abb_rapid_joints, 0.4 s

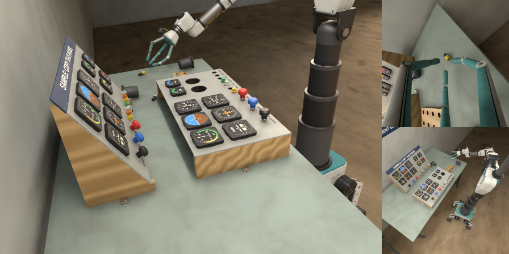R joints -10 67 -20 67 -16 20 -99, 560 -647 858, 82 11 -57, -57 -5 -82, 33, tips 0 -23 199, 20 11 199, -20 11 199. Torso joints 460. Base. Camera 1014 845 1392, -34 -78 -53, -89 44 -8
MoveAbsJ [-10.0,67.2,-19.7,66.9,-15.6,20.4,-99.4], vmax, fine, tool0;
g_MoveTo 32.9;
Set_thumb [0.0,-22.8,199.5];
Set_index [20.1,11.3,199.2];
Set_middle [-19.7,11.2,199.3];
Set_torso [459.7];
Set_base [0.0,0.0,0.0];

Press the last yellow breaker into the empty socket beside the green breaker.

MoveAbsJ [-5.9,61.8,-18.8,61.8,-16.4,23.2,-105.5], vmax, fine, tool0;
g_MoveTo 32.4;
Set_thumb [0.0,-22.8,199.1];
Set_index [20.2,11.3,199.1];
Set_middle [-19.8,11.2,199.2];
Set_base [0.0,-0.1,0.0];
